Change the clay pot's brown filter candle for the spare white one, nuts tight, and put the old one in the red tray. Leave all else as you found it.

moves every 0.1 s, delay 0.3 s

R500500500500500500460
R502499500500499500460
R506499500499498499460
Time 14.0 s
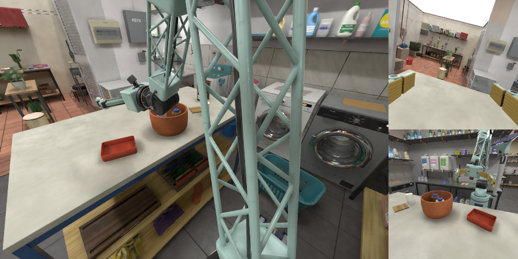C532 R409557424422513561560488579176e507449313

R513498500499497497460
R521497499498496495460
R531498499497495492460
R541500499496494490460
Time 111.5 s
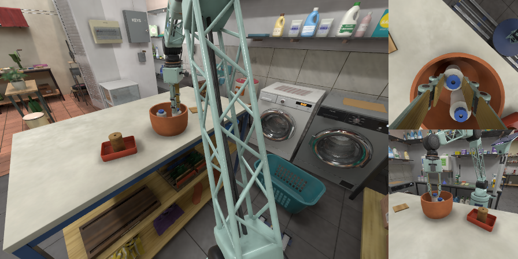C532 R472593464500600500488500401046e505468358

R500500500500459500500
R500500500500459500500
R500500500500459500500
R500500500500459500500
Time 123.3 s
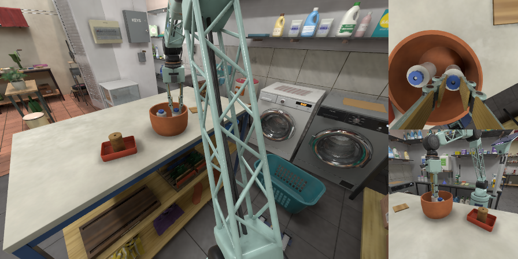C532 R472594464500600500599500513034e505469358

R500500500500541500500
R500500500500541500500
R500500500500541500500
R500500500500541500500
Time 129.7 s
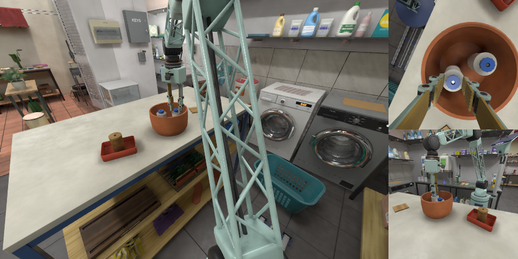C532 R472594464500600500407500537047e505468357

R500500500500459500500
R500500500500459500500
R500500500500459499500
R500500500500459499500
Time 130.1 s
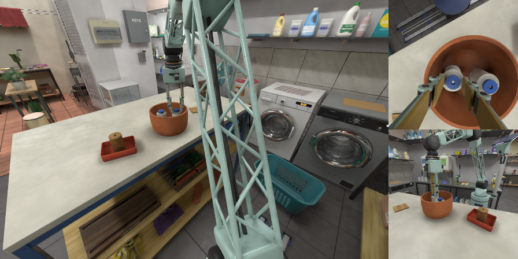C532 R472594464500600500403500477047e505468357

R500500500500459500500
R500500500500459500500
R500500500500459500500
R499500500500459500500
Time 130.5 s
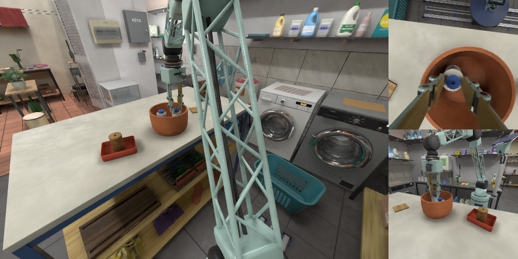C532 R472594464500600500434500425047e505468358

R500500500500459500500
R500500500500459500500
R500500500500459500500
R501500500500459500500
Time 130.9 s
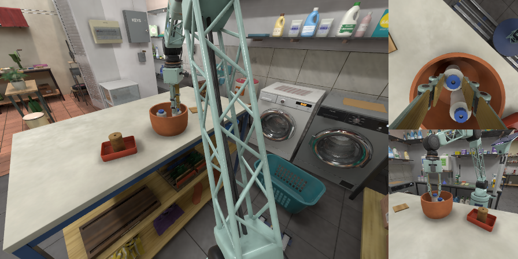C532 R472594464500600500488500401047e505468358

R500500500500459500500
R500500500500459500500
R500500500500459500500
R500500500500459500500
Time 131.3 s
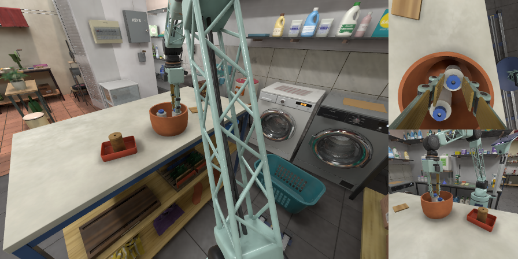C532 R472594464500600500548500412047e505468358

R500500500500460500500
R500500500500459500500
R500500500500459500500
R500500500500462500500
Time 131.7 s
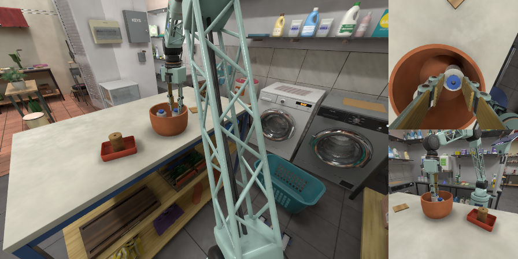C532 R472594464500600500589500455047e505468358

R500500500500476500500
R500500500500491500500
hold
R500500500500501500479
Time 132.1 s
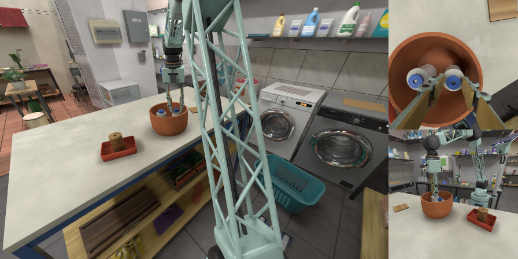C532 R472594464500600500600500510047e505468358

hold
hold
hold
hold
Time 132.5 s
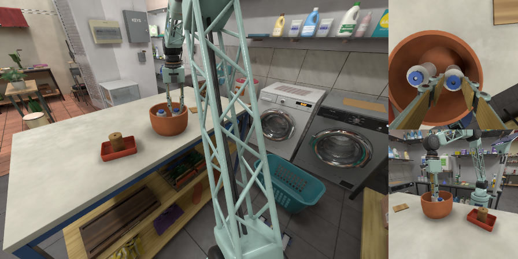C532 R472594464500600500599500513044e505468358

hold
R500500500500503500500
R500500500500517500490
R500500500500532500500
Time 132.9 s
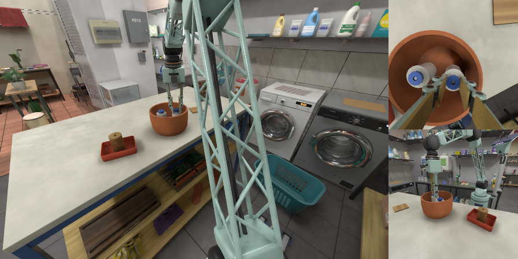C532 R472594464500600500599500513033e505468358

R500500500500540500500
R500500500500541500500
R500500500500541500500
R500500500500541500500
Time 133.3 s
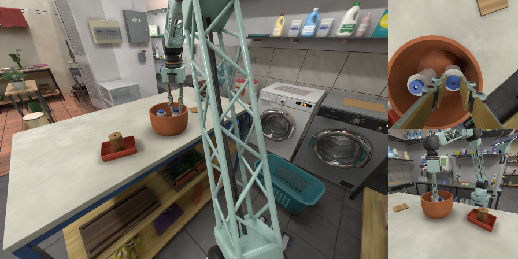C532 R473594464500600500598500481033e505468358

R500500500500541500500
R499500500500541500500
R499500500500541500500
R499500500500541500500
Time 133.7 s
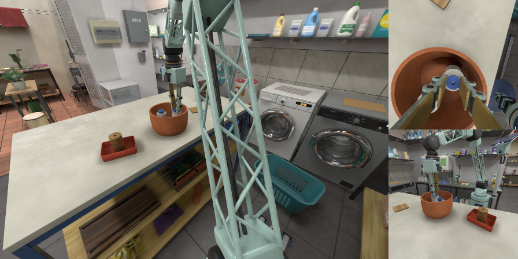C532 R473594464500600500570500428033e505468358

R500500500500541500500
R500500500500541500500
R500500500500541500500
R499500500500541500500
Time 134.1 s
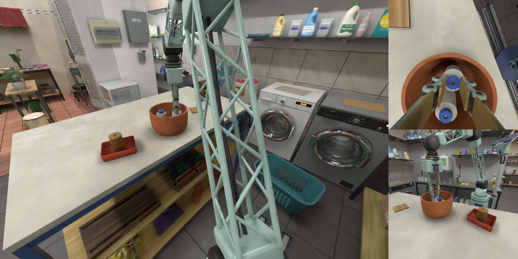C532 R472594464500600500516500401033e505468358

R499500500500541500500
R499500500500541500500
R500500500500541500500
R500500500500541500500
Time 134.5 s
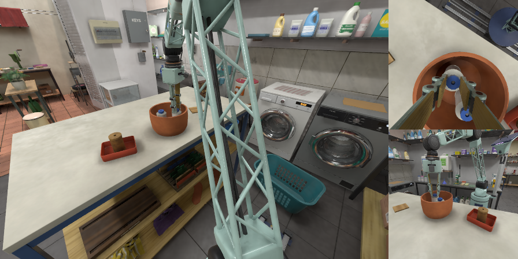C532 R472594464500600500457500410033e505468358

R500500500500542500500
R499500500500541500500
R499500500500541500500
R500500500500541500500
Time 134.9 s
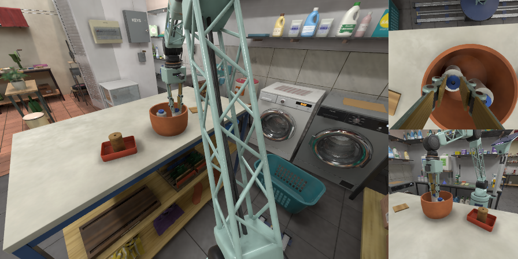C532 R473594464500600500413500451033e505468358

R500500500500541500500
R500500500500541500500
R500500500500541500500
R500500500500541500500
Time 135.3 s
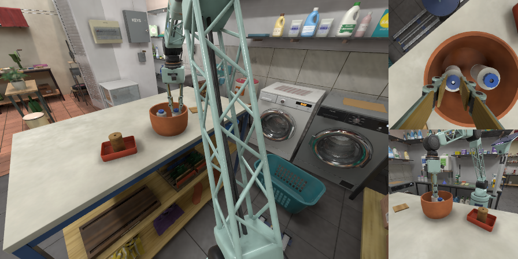C532 R473594464500600500400500510033e505468358

R500500500500541500500
R500500500500541500500
R500500500500541500500
R500500500500542500500
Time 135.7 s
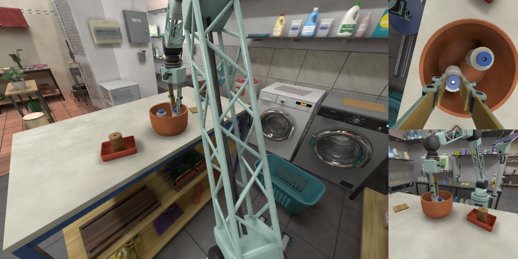C532 R472594464500600500424500565033e505468358

R500500500500542500500
R500500500500541500500
R500500500500541500500
R500500500500541500500
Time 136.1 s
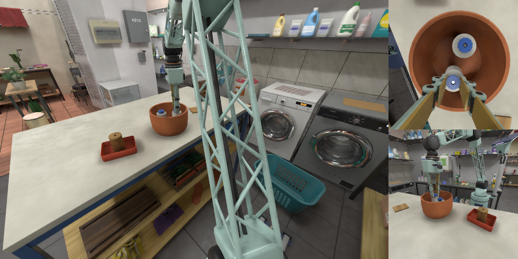C532 R472594464500600500475500597033e505468358

R500500500500541500500
R500500500500541500500
R500500500500541500500
R500500500500541500500
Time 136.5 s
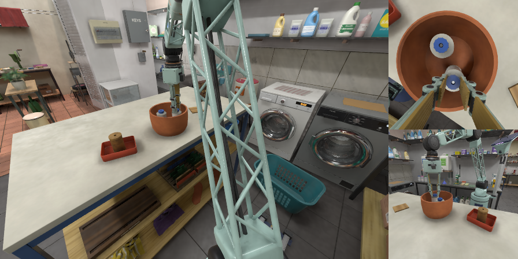C532 R472594464500600500535500594033e505469358

R500500500500538500500
R500500500500524500500
R500500500500509500500
hold
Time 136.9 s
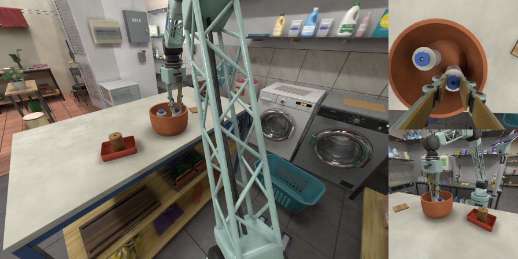C532 R472594464500600500582500557033e505469358

hold
R500500500500500500513
hold
hold
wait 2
